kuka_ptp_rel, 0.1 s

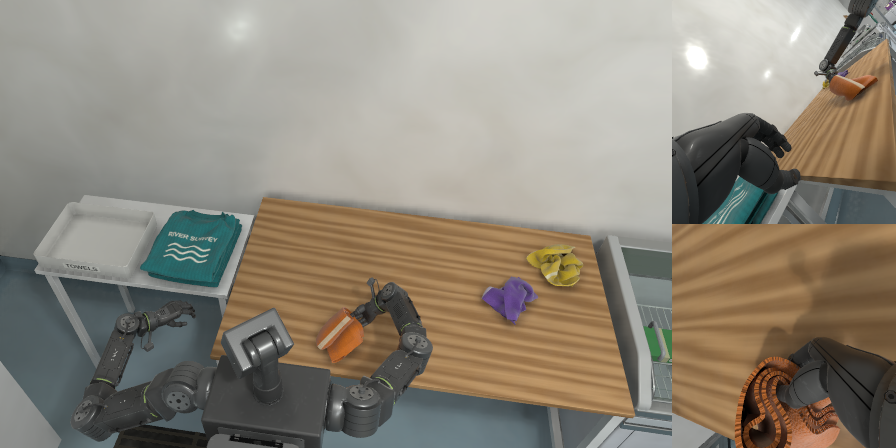R joints 63 31 -79 49 118 -72 48, 559 -136 52, -50 82 -27, 47 0 -88, 6, tips 14 29 105, 19 48 106, 7 46 107, -10 41 102, -23 40 91. L joints -23 55 20 99 -54 52 103, 435 368 125, 39 -42 -82, -56 60 -58, 24, tips 12 -21 104, 18 -58 105, 3 -58 105, -11 -58 102, -23 -60 92. Torso joints 738. Base. Camera -529 -192 1651, 69 7 -72, 13 -99 3

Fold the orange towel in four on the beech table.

R: PTP_REL {A1 0.10, A2 -0.78, A3 0.09, A4 -1.51, A5 0.05, A6 -0.39, A7 -0.64}
R: GRIP(0.0)
